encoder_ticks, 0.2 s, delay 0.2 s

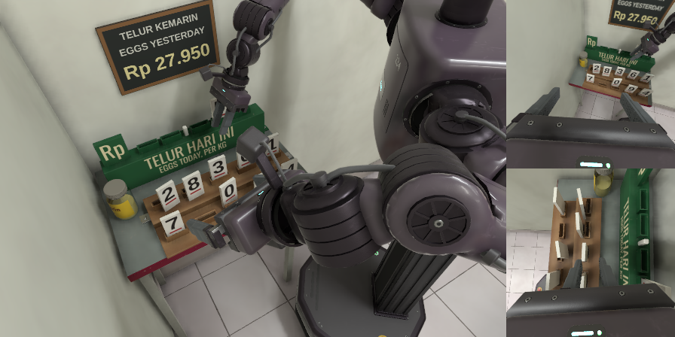R joints 109 37 -113 109 -51 -1 117, 524 -52 204, 32 32 -89, 71 -70 0, 30. L joints 75 125 -49 132 -47 39 -90, 388 349 421, 63 -46 -63, -62 -78 -4, 110. Torso joints 815. Base. Camera 294 621 809, 14 -65 -74, -99 -17 -4
3293,2472,764,3291,1471,2036,3379,30,2897,3474,1492,3548,1518,2486,1029,110,815,0,0,2048

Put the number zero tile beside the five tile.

3210,2320,761,3244,1520,1961,3409,34,2898,3474,1494,3549,1517,2487,1030,110,814,0,0,2048
